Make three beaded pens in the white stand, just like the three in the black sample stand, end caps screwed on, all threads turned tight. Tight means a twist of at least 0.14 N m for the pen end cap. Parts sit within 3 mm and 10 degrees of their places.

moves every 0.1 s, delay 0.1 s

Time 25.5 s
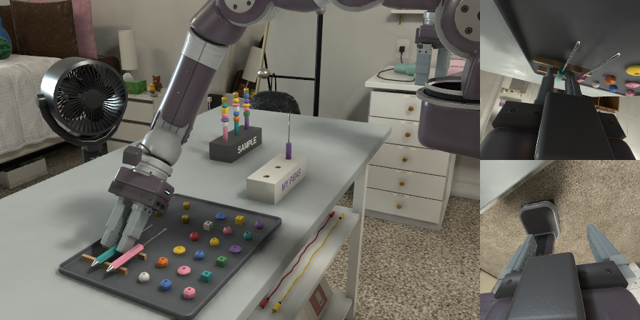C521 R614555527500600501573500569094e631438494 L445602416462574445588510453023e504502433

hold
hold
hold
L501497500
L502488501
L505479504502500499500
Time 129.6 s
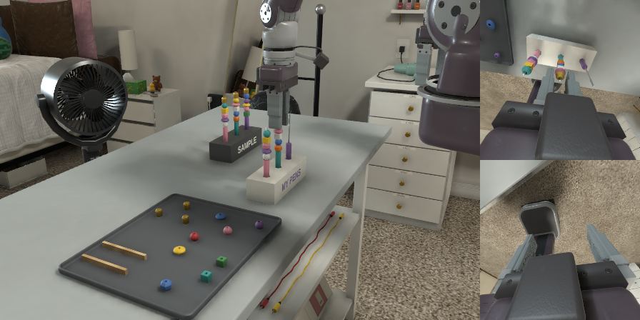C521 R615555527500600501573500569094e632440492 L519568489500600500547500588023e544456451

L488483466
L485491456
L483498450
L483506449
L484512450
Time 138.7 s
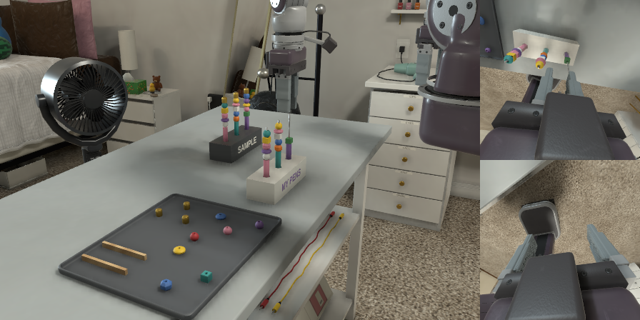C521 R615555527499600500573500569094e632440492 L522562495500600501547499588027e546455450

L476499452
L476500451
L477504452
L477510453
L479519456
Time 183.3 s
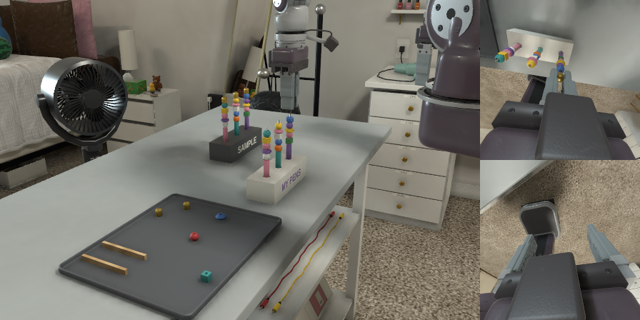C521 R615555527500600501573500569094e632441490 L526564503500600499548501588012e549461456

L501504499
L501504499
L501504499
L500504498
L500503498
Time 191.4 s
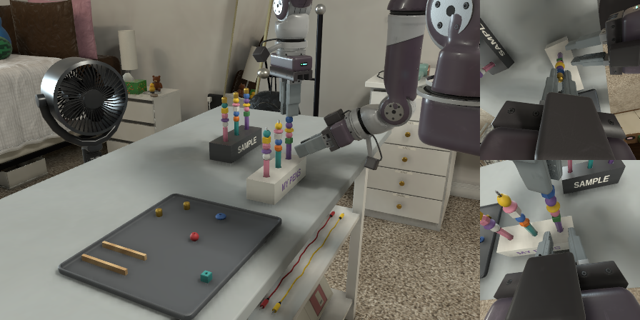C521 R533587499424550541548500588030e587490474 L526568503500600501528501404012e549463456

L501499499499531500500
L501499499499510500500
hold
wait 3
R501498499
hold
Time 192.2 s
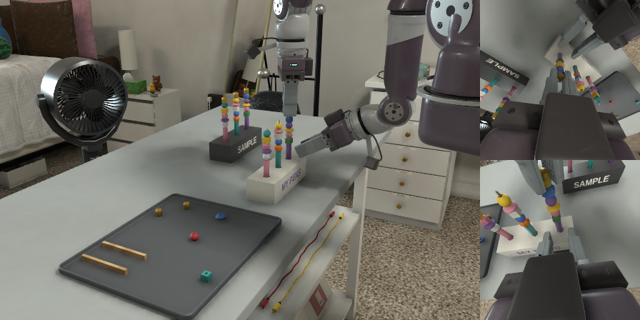C521 R533587499424550541548500588030e587490473 L526568503499600500501500400012e549463457

hold
hold
R494501503 L501499499500477500510
R487503506 L501499499500454500500
R487504506 L500499500500446500500
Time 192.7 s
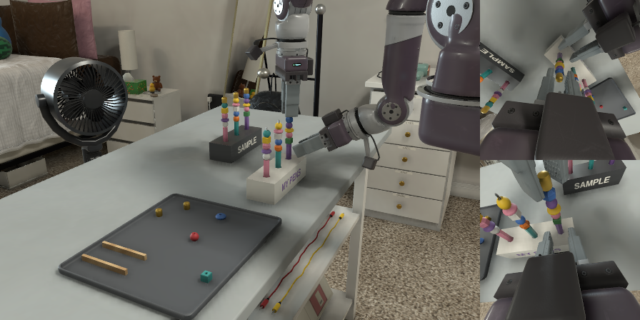C521 R531587500424550541548500588030e587490474 L527568502499600500525501403022e549463456

R490503505500499500500 L500499500500446500500
R493502504 L501499500500446500500
R495502502 L502499499499446500500
R498501501 L501499499499446500500
L501499500500445500500
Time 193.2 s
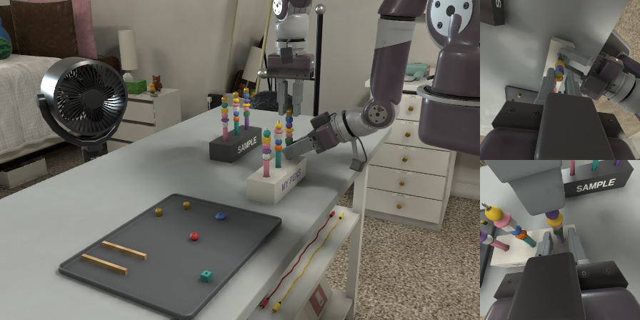C521 R526590503424550541547500588030e585493476 L526568503500600500599500483022e549463457

L501499500500446500500
L501499499500446501500
L501499499500446501500
L501499499500446500500
L501499500500445500500
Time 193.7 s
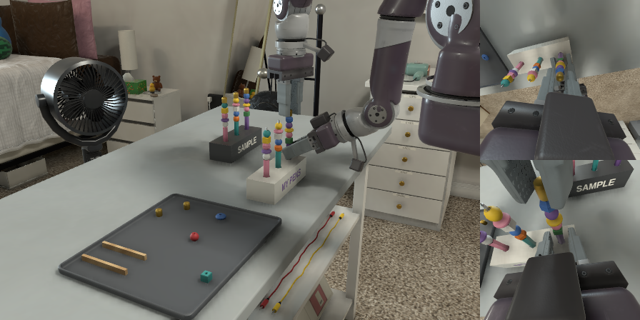C521 R526590503424550541547500588030e585493476 L526568502500600500565500576022e549463457

L501499500500445500500
L501499499500445500500
L501499499500445501500
L501499499500445501500
L501499500500446500500
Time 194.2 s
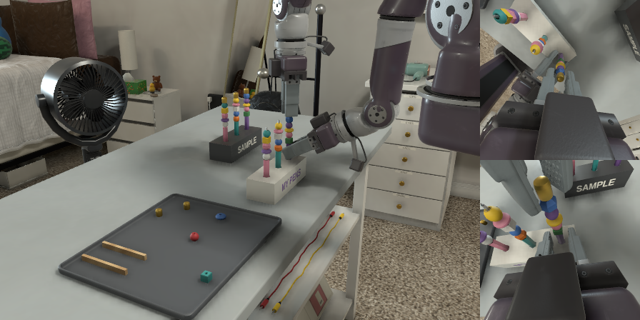C521 R526590503424550541547500588030e585493476 L527568502500600500466500594022e549463457

L500499500500446500500
L501499500500445501500
L501499499500446501500
L501499499500450500500
L501499499500469500500
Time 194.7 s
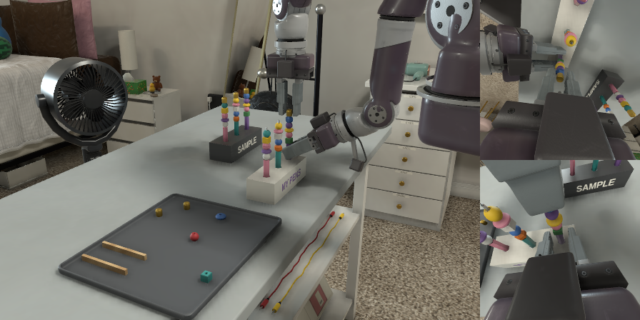C521 R526590503424550541547500588030e585493476 L526568503501600500402501521022e549463456

hold
hold
R501499499500500500470 L501499500500500500478
hold
L501499500
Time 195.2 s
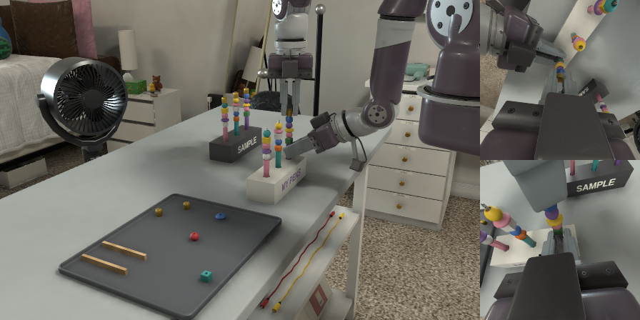C521 R526590503424550541547500588011e585493476 L527568503501600500401501511012e549463457

hold
L501499500501504501500
L501499500501523500500
L501499500500544500500
R500499499501500500500 L500499500500553500500
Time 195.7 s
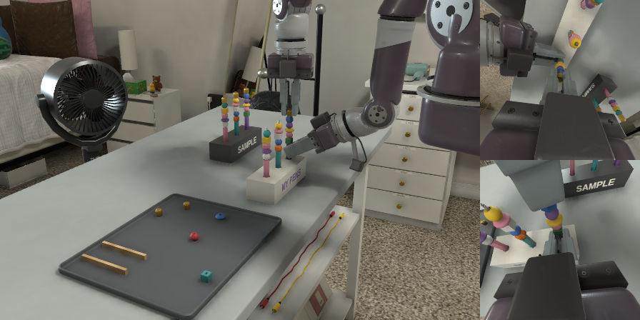C521 R526590503424550541547500588011e585493476 L527568503500600500411500545012e549463457

L501499500501554499500
L501499500501555499500
L501499500500554500500
L501499500500554500500
L501499500500555499500
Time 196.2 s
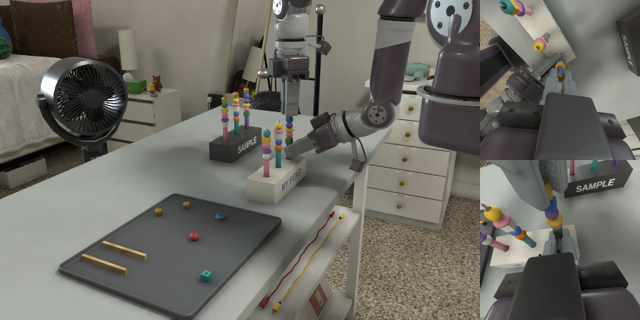C521 R526590503424550541547500588011e585493476 L526568503500600500493500600012e549463457

L501499500500554499500
L501499500500554499500
L502499499500554499500
L501499499500555499500
L501499499500555500500
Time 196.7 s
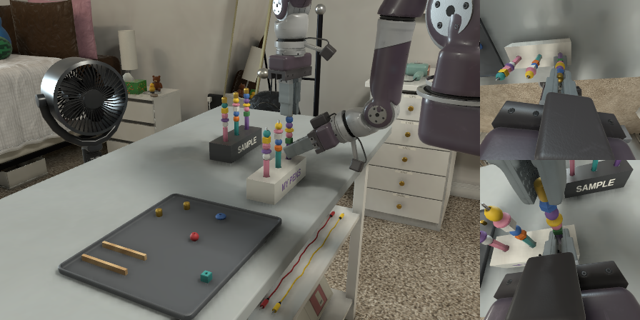C521 R526590503424550541547500588011e585493476 L526568503500600499583500556012e549463457

L501499499500555500500
L501499499500554499500
L501499499500554499500
L501499499500555500500
L501499499500555500500
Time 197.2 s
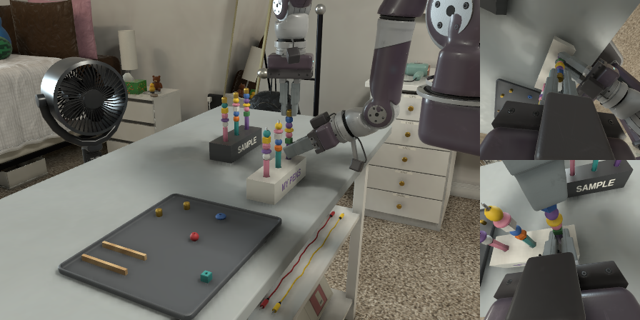C521 R526590503424550541547499588011e585493476 L527568503500600500590500457012e549463457

L501499500500554499500
L500499500500555499500
L500499500500554500500
L501499499500554500500
L501499499501554500500
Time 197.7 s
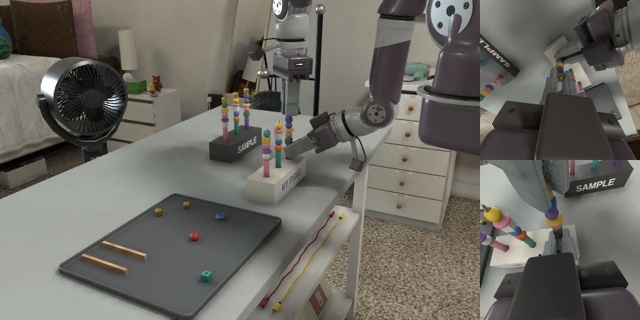C521 R526590503424550541547500588011e585493476 L527568503500600500508500400012e549463457

L500499500500550499500
L500499500500531500500
hold
R501499499
L500499500500500500500
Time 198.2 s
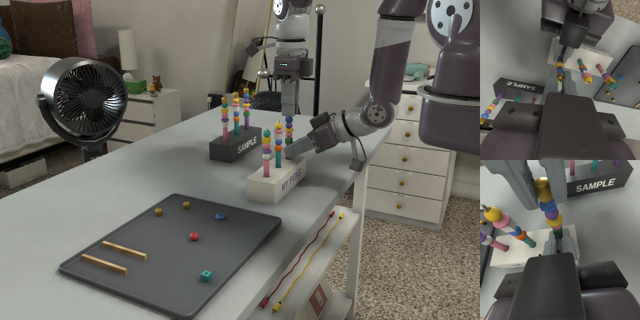C521 R526590503424550541547500588011e585493476 L527568503500600500460500408012e549463457

hold
hold
L501499500500476500510
L501499500500453500500
L500499500500445501500
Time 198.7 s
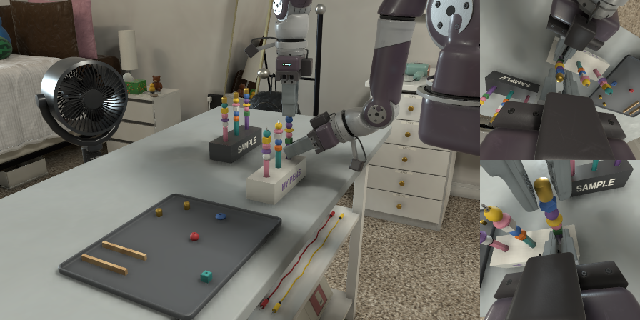C521 R526590503424550541547500588011e585493476 L527568503500600500493500400022e549463457

L500499499500445501500
L501499499500446500500
L501499499500446500500
L501499500500445500500
L501499500499445500500
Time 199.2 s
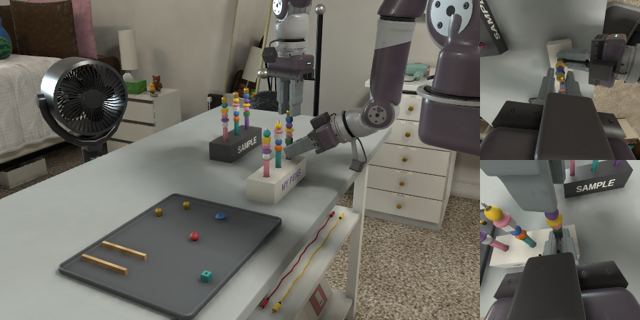C521 R526590503424550541547499588011e585493476 L526568503500600500583500445022e549463456

L501499499499446500500
L501499499500446501500
L501499499500447501500
L501499499500446500500
L501499499500446500500
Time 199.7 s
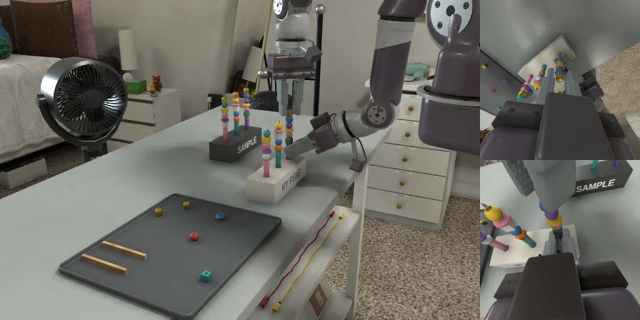C521 R526590503424550541547499588011e585493476 L527568503500600500590500544022e549463457

L501499499500446500500
L501499500500446500500
L501499500500445500500
L501499499500446501500
L501500499500445501500
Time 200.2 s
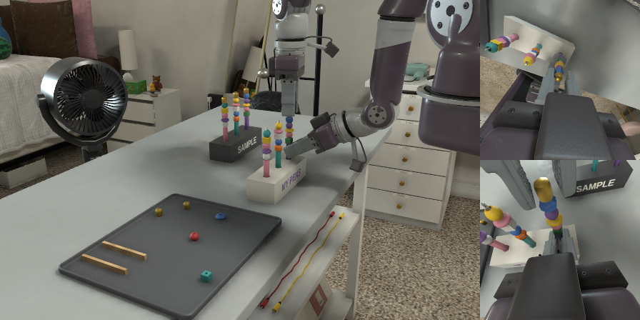C521 R526590503424550541547500588011e585493476 L527568503500600500508500600022e549463457

L501500499500445500500
L500499499500446500500
L501499500500446501500
L501499500500446501500
L501499499500446500500
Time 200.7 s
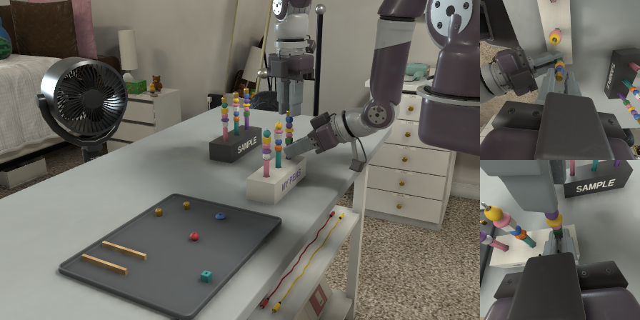C521 R526590503424550541547499588011e585493476 L527568503500600500418500557022e549463457

L501499499500449500500
L501499499500469501500
hold
L501499500500499500500
L500499500500500500478
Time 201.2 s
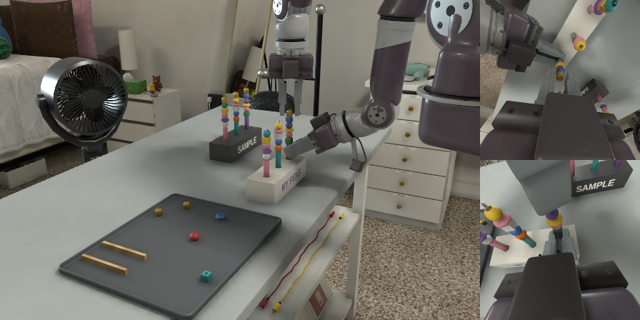C521 R526590503424550541547499588011e585493476 L527568503500600500401500512022e549463457

L500499500
hold
hold
L501499500501504500500
L501499500501523500500
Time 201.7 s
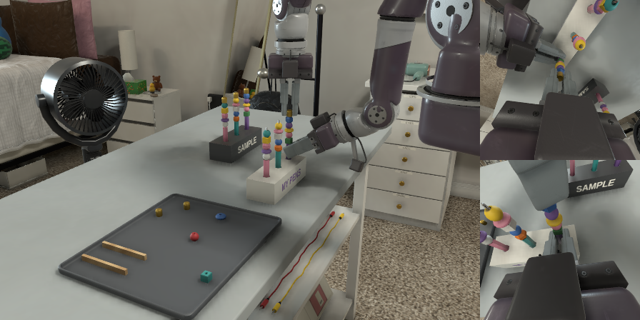C521 R526590503424550541547500588011e585493476 L527568503500600500401500514012e549463457

L501499500500544500500
L501499500500553500500
L501499500500554499500
L500499500500554499500
L500499500501553499500
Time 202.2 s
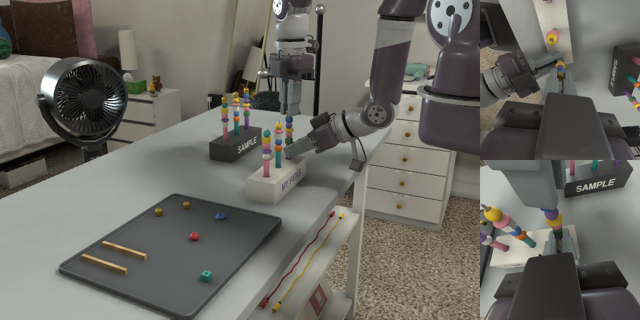C521 R526590503424550541547500588011e585493476 L527568503500600499454501589012e549463457

L501499500501554499500
L501499500500555500500
L500499500500555500500
L500499500500554499500
L500499500500555499500
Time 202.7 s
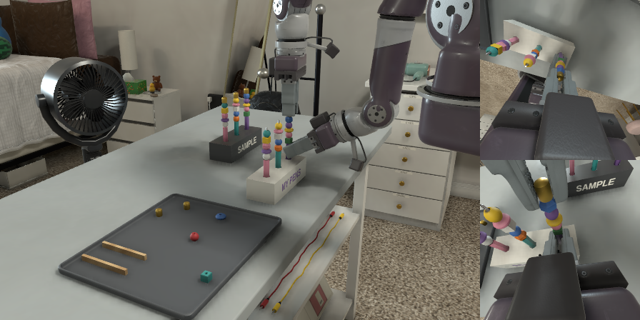C521 R526590503424550541547500588011e585493476 L527568503500600499553500585012e549463457

L500499500501555500500
L501499500501554500500
L501499501500553500500
L501499501500555500500
L501499501501555500500
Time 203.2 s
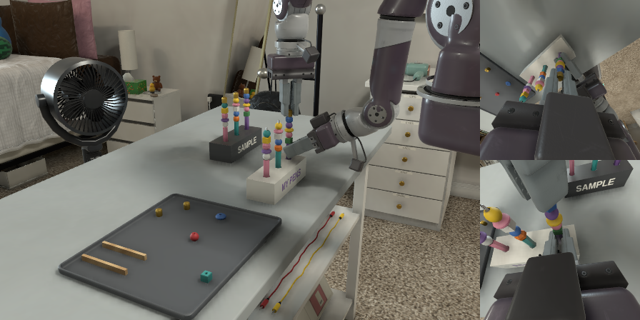C521 R526590503424550541548501588011e585493476 L527568503500600499600500497012e549463457

L501499500501554499500
L501499500500554499500
L501499501500555500500
L501499501501554500500
L501498500501555499500
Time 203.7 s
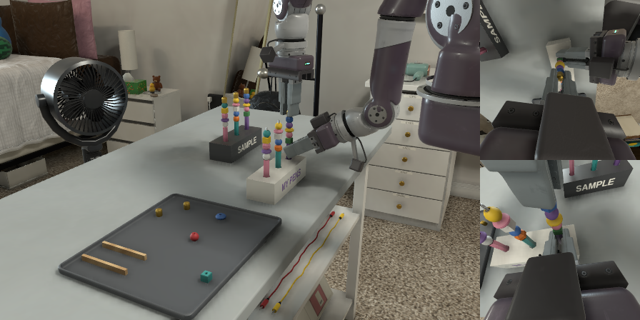C521 R526590503424550541547501588011e585493476 L526568503500600500547500412012e549463457

L501498500500550499500
L501499500500530500500
L502499500501511500500
hold
hold
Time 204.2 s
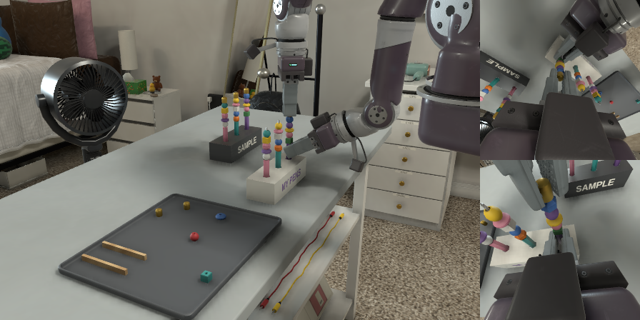C521 R526590503423549541547500588011e585494476 L526568503500600500500500400012e549463456

L501498500500478500510
L501498500500456500500
L501499500500448500500
L501500499500448500500
L501499499500449500500
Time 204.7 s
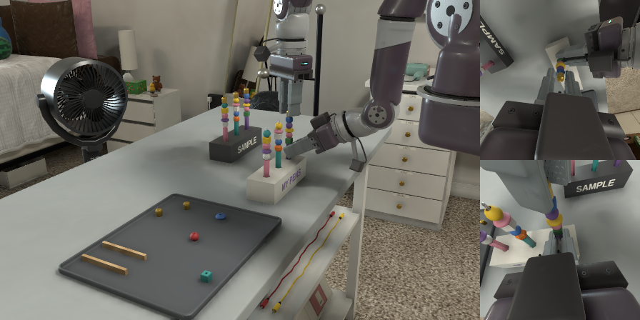C521 R526590503424550541547499588011e585493476 L526568503500600500566500425022e549463457

L501499499500450500500
L501499500500450500500
L501499500500449500500
L501499499500449500500
L501499499500449500500
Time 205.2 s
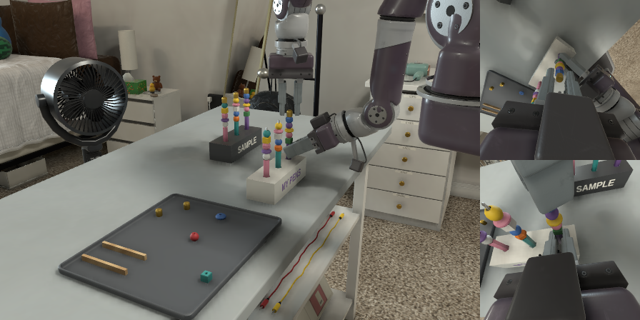C521 R526590503424550541547499588011e585493476 L527568503500600500599500512022e549463457

L501499499500449500500
L501499499499450500500
L501499499499449500500
L501500500500449501500
L500500500500450501500
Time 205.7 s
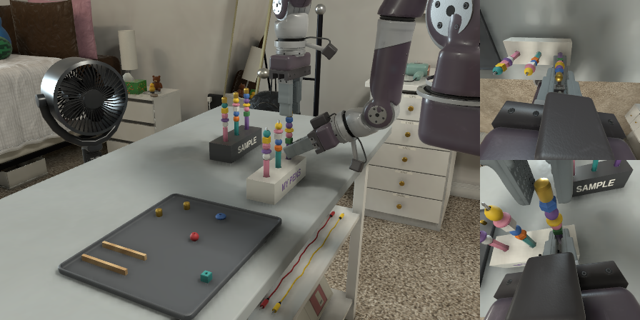C521 R526590503424550541547499588011e585493476 L527568503500600499545501589022e549463457

L501499499500450500500
L501499499501450500500
L501499499500450501500
L501499500500450500500
L501499500500453500500
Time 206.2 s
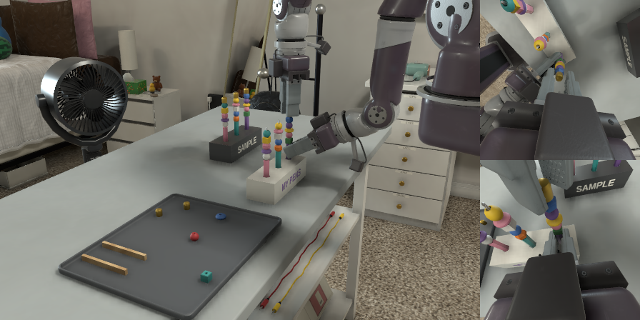C521 R526590503424550541547499588011e585493476 L527568503500600500453500588022e549463457

L500499499500470500500
L501499499500490501500
hold
L501499500500500500478
hold
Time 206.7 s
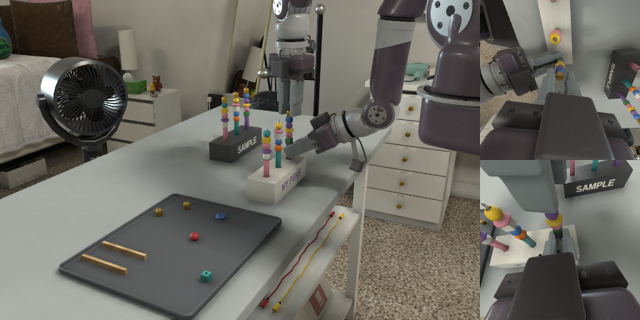C521 R526590503424550541547499588011e585493476 L527568503500600500431500572022e549463457

hold
hold
L501499500500504500500
L501499500501522500500
L501499499501542500500
